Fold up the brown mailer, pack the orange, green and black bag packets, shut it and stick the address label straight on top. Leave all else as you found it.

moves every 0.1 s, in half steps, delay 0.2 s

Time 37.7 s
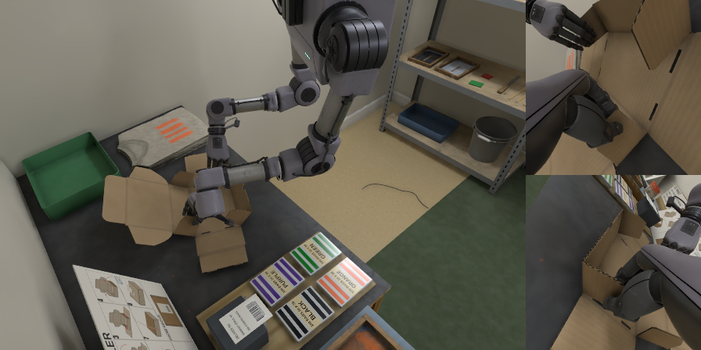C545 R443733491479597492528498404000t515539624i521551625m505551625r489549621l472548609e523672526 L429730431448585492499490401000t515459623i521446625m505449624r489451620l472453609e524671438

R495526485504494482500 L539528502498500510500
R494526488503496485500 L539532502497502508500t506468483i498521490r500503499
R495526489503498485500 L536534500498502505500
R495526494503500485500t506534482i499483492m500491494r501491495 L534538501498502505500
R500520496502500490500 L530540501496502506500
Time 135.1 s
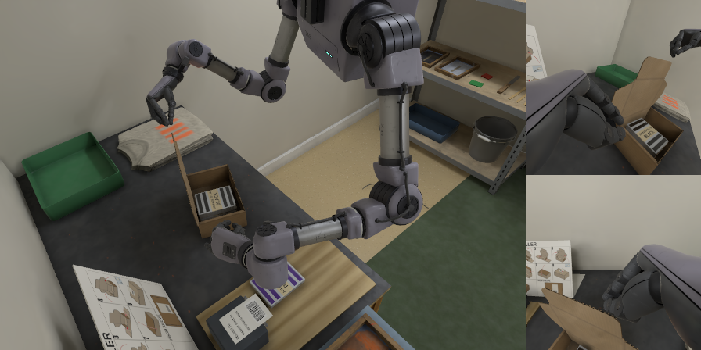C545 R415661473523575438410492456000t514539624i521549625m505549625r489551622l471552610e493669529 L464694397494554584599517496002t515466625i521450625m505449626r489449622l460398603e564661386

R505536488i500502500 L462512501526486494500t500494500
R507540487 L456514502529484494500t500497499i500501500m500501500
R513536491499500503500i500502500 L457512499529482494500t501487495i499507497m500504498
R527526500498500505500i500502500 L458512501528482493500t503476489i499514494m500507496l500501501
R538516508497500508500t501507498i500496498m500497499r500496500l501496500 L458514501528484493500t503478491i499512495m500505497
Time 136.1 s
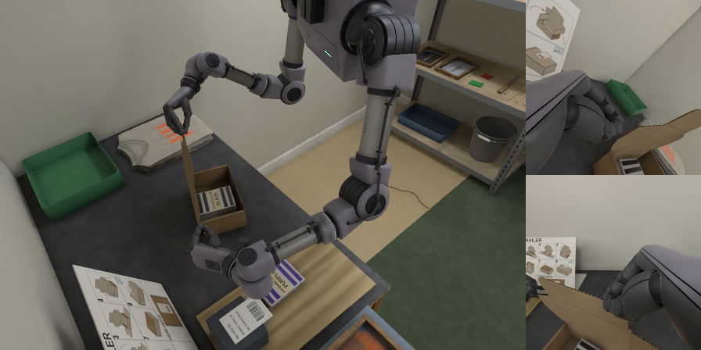C545 R425671473515575435412480457000t515539624i520547625m505550626r489548622l472548610e510673530 L443699398474515596597502526000t514458624i521449626m505450625r489449622l461399604e548665393

R536558509491498527500t502517495i500494498 L498502501504498498500l502508504
R530570507492498529500t502518494i499494497m500494497 Ll503516506
R521570503490500530500t503521493i500495498r500494497 L502500499m500501500
R513562498490502530500t502520494 Ll502508503
R505558497489500531500t503516495i500497499m500498499r501492497 Ll501503501
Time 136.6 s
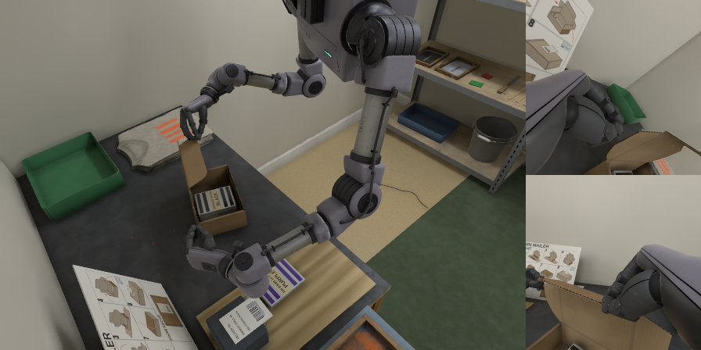C545 R433680476496570429421454459000t514537625i520543623m505548625r489554625l472548610e529673539 L440700398470507595595497531000t515459623i521449625m505450625r489449622l463410608e544665394

R504560498489498528500t504519494r501493497 L502500499
R505544511492500520500t502504499i501507502m500504501r500501499l499504500 Ll500499500
R528508537496502502500 Ll500499500
R539488554498500487500t503505499i500505501m500502500
R518494558492496475500t503508498i500502500m500500499r500499500
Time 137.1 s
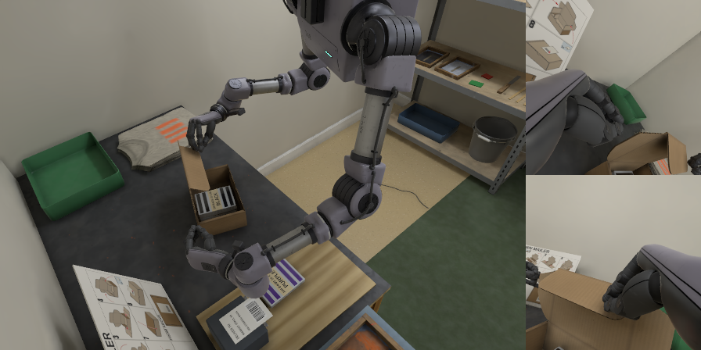C545 R434691476479562424435433464000t513538625i520545624m505548625r489549622l472549609e534671549 L440699398470507595595497531000t515459623i521449625m505450625r489449622l464415610e544665394

R487506549483492471500t503510497i500501500m500499499
R474510545480492470500t503510497
R474512547480492470500t503509498
R477514548479492468500t502504499i500504501m500500501
R476512546479492468500r500501500
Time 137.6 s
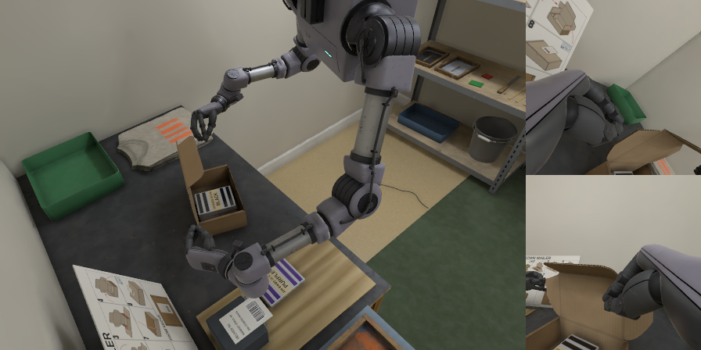C545 R435691490496555417423446467000t513539625i520546624m505550625r489550622l471552610e529664571 L440699398470507595595498531000t515459623i521449625m505450625r489449622l464414610e544665394

R475512544480494470500t502503499i500505501
R474512542480494470500t502503499
R471514540480494470500m500500499
R465514536482494469500
R456516529481494467500
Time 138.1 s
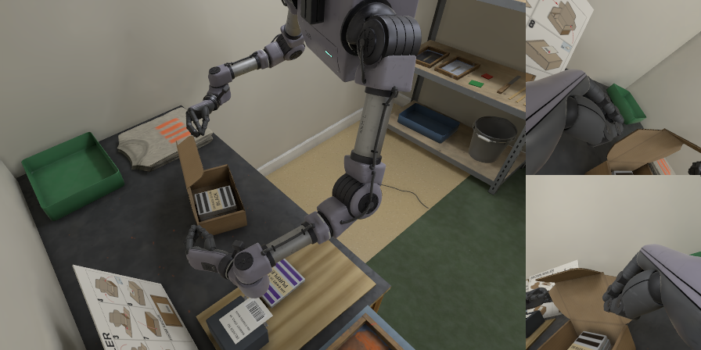C545 R430694502515538409412464470000t513538625i520547624m505550626r489551622l471552610e514658583 L440699398470507595595497531000t515459623i521449625m505450625r489449622l464414610e544665394

R449516519484494468500t502504499
R437518508487496466500 Li500503499
R428518499489498465500 Lt501496500
R419520494489498465500t502504498
R431516492492498471500
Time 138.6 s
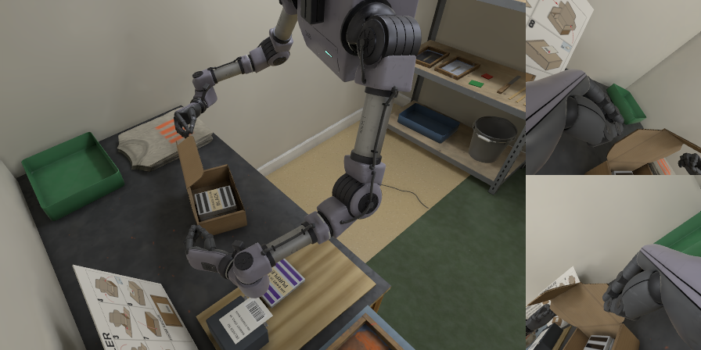C545 R418697507527519406406485470000t513538625i520547624m505550625r489551622l471552610e499660576 L440699398470507595595497531000t515459623i521449625m505450625r489449622l464414610e544665394

R463508494t502505498i500503500m500499500r500499500
R490504498502500495500t502506498i500503500
Ri500503500 Lt500497498
hold
R502500495 L498500505
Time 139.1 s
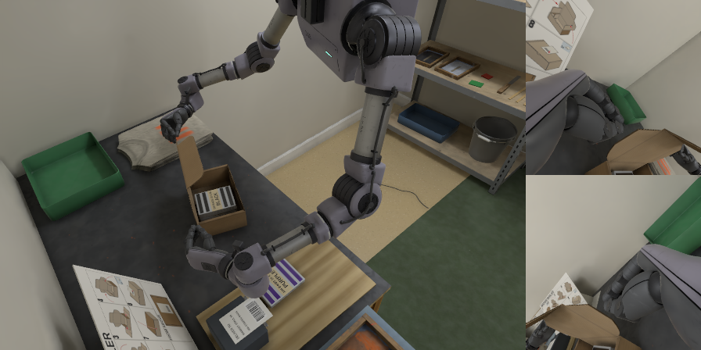C545 R405699505531507405405502469000t513538624i520547624m505550625r489550622l471552610e485660565 L440699398470507595595498531000t515459624i521449625m505450625r489449622l464414610e544665394

R507500478 L494500523
R513500464t501505499 L490500539i500502499
R517500458 L491500543
R521502462497502504500i500504501 L496500540498498505500
R528502477496504513500i500504500 L513502534497496515500
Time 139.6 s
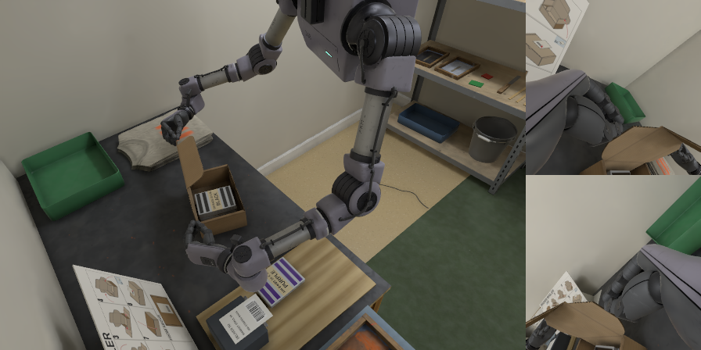C545 R407699500531507405405503469000t512539624i520547624m505550625r489550622l471552610e487661564 L438699403470507595595498531000t514459624i521449625m505450625r489449622l464414610e544666397

R538504492494506519500t502504498i500504500 L530504527495492521500
R547504499494510519500i500504500 L539504527496488518500
R550506497495516512500i500504500 L540506531498484510500
R553506493496520505500i500503500m500499501r500499500l500499500 L538506535502480504500i500504499m500500501r500504500
R552506487496526497500i500501500m500498501l501496500 L535506538504474500500
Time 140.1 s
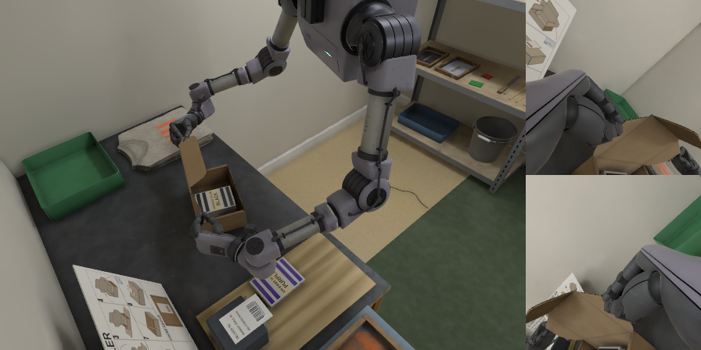C545 R415700497524507403404490475000t513538624i520547624m505548624r489550622l471552610e496664565 L444700411462507592592510537000t514459624i521449625m505453623r489449622l464414610e552669403

R551506481497530495500 L529504544505470497500
R546504476495534496500 L524504546504466498500i500502499m500498501r500498500
R542502472496536497500i500502500r500499500 L519502546504464500500
R540502468496536497500i500502500 L514502549504464500500r500497500
R536502466497532499500i500502500 L509502549504468503500t501497499i500503499
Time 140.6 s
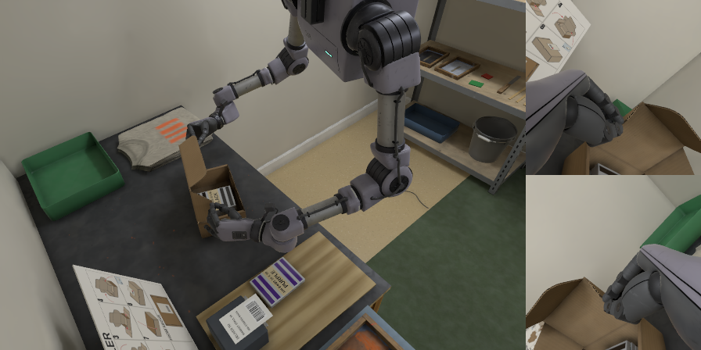C545 R427701493498504400400491501000t513537624i520546624m505546625r489549622l472548610e516666569 L451701420440505580580509560000t514460624i521449625m505452624r489451622l464414610e569671417

R532504461496530502500i500502500 L503504550502472504500
R527506460496526505500i501506501m500503500r500502500l499504500 L498504548503474505500i500505499m500502500r500504500
R523504475496516505500t501504499i501508502m500504500r500503500l499502499 L504504534500484504500t500498500i500504499m500501500r500502500
R517502511500498500500t500495500i501515503m500509501r499511501l497514501 L521502498500502500500t500507501i501494501m500491501r499492501l501503500
R509500545503482496500t500483501i502524503m500518502r498521501l496520501 L534500469501518497500t500517501i502483502m500482502r498477502l501505500
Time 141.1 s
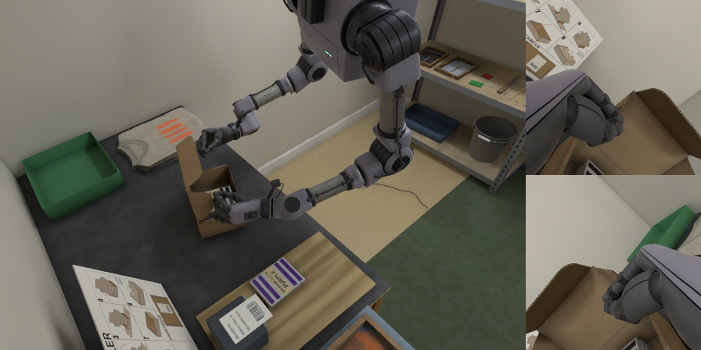C545 R435702484471501404405491528000t513537624i520546624m505548625r489549622l471550609e533668559 L451701432421501561561509579000t515459624i521449626m505451625r489451622l464414610e576671437

R499498555503472496500t501478500i503528500m500520500r498523500l495522500 L529498456501526497500t500521500i502477500m500474501r498476500l502508500
R484494548501468497500i502520498m500513499 L515496450501530497500t500516500i502484500m500482499r499485499l501506500
R468494539499468498500i501510498m500511499r499508499l498508499 L497494450501534497500i501489499r499492498
R459494530497468499500t501498500m500507500 L484494452502534499500m500497499
R455492527497466499500 L478492453501534502500
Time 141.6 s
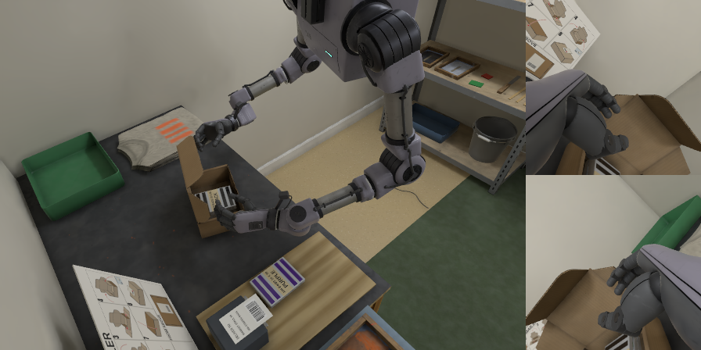C545 R435701495491503400401492509041t514517624i523576626m505570625r487574622l466574609e529665570 L458701424434502575575507566039t515480624i523428626m505426626r487427622l466423610e580670425

R455492525499466498500i500499500 L476492454501534502500r500499500
R455494525500466500500t500501500 L476494454502534499500
R451494514498468501500 L468492460502532499500
R443492489499472498500t500501500i500499500 L449490474500528500500
R433488465500480500500 L425490489500520500500
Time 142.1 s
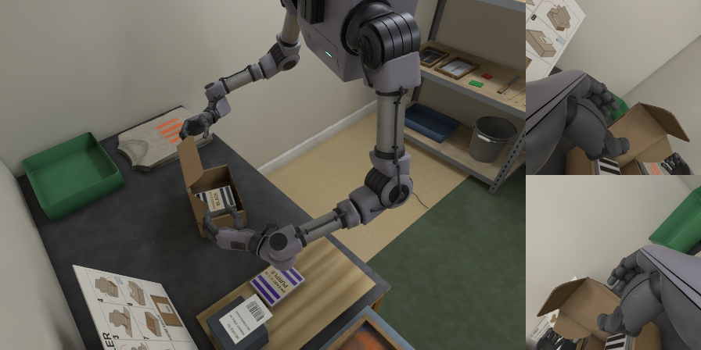C545 R425699502522501402403493478044t515517624i523576626m505576625r487576622l466576609e508663573 L453699412460500592591507540043t515482624i523424626m505424625r487424621l466423610e566670405

R427488445500486500500 L408488504500514500500
R441490445502492499500 L419490512498508501500
R469496466503496501500 L455496509
hold
L505504502499500498500
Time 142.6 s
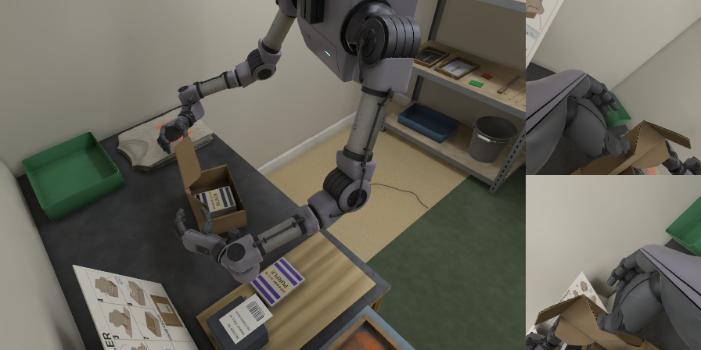C545 R409696491536500407407493464044t514517624i523576626m505576625r487576622l466576609e486663558 L434696411474500597596508526043t515482624i523424626m505424625r487424621l466423610e539667401

Rt501501501
R497498499
Rt501502500
hold
R499498498 L502500499
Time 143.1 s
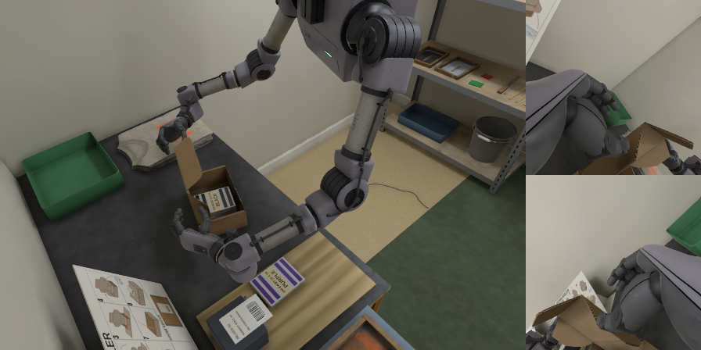C545 R409697491536501407407493464044t515517625i523576626m505576625r487576622l466576609e485663557 L434697412474500597596507526043t515482624i523424626m505424625r487424621l466423610e538667402

L501500497
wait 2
L500500500
R501500497 L501500502
R511500486498496501500 L512502514
R526502471499490503500 L523502528499500503500
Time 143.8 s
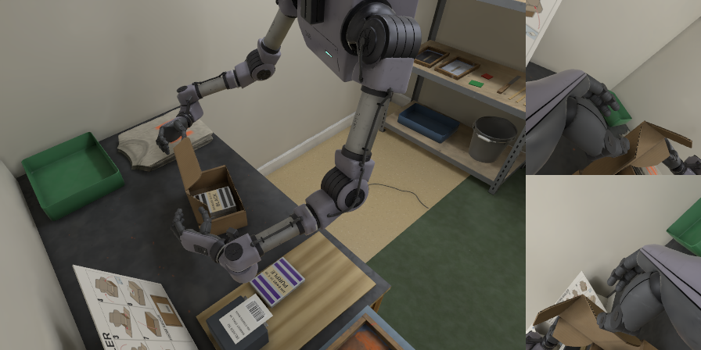C545 R409697491536501407407493464043t515518624i523576626m505576625r487576622l466576609e485663557 L435697411474500597596507526043t515482624i523424626m505424625r487424621l466423610e538667401

R533504463499482503500 L526502538497508504500
R534504460502474504500 L518502545497518504500
R528500459502470504500 L506500546497526504500t500501500
R528500459501468506500t499501500 L499500547496530505500
R532504466500472513500 L505504545492526511500t500502500
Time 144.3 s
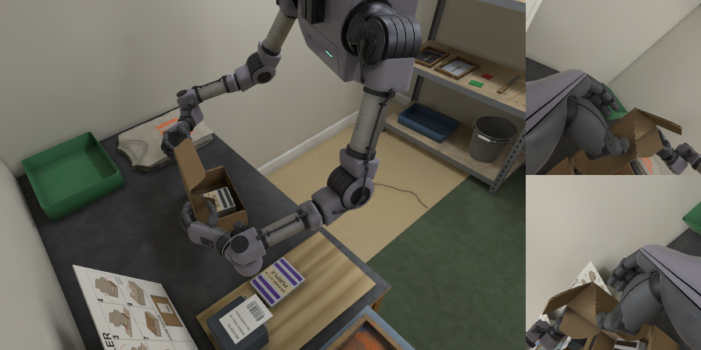C545 R416697484547501412412491453043t516518624i523576626m505576625r487576622l466576609e485664552 L440698419480501598598509520042t515481624i523424626m505424625r487424621l466423610e541669405

R532506479496480522500 L512508537489518519500i500501499
R537512493492488529500 L523512528487510527500t501500500
R537514501490494532500 L530512519487504531500t500499500
R537516506490496534500 L531514513486504534500
R535518507490496534500t500501500 L531518511485506532500t500498500
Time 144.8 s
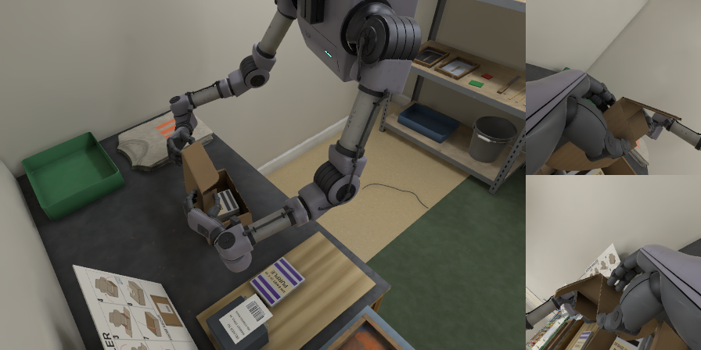C545 R424698478564508423426478437043t515518624i523576626m505576625r487576622l466576609e480663545 L443699430498508600597523500045t515484624i523424625m505424625r487424621l466423610e534668408

R530520507491492536500 L526518511485506532500t500497500m500501500r500502500l500501500
R528520506493490535500 L526520511484508531500t500493499i500504500m500502500r500505500l501505500
R526520502495490534500 L523520511483510529500t499489498i499507499m500503499
R527524504498488535500 L522524511481512528500l501504500
R527526504498488535500t500499500 L522526513478512527500t499496500i499506500
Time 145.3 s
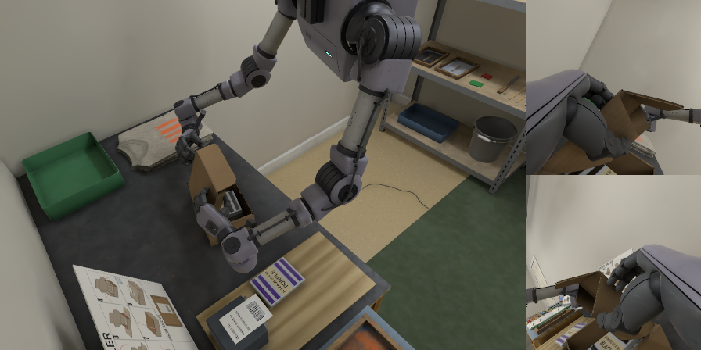C545 R431703481563520425439453436043t515518624i523576625m505576625r487576622l466576609e480664545 L449703432498520598587548492045t516483624i523422625m505424625r487425621l466424610e535668408

R524526503499490534500 L524526512478512527500t499501500i500505500m500500501
R522526504500490536500 L523528511478512527500t499504501i500505500m500499501
R522526504500490536500 L522530511478510527500i500505500
R515518503499492525500 L515522508484506517500t499502501m500499500
Lt499501500
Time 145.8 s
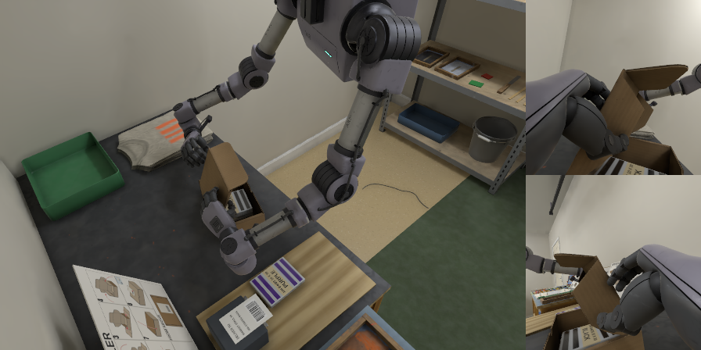C545 R437709482561537430462435434043t515518624i523576625m505576625r487576622l466576609e479663543 L454709434500537593571566474040t516478624i524419625m505426625r487429621l467429610e533667408

Lt499498500i499509500
Lt499496499i499510499m500501499
L504504503t499493499i499514499
L504502503504500494500t500488497i499518497m500503499
L504500503508496485500t500484496i498520497m500504499
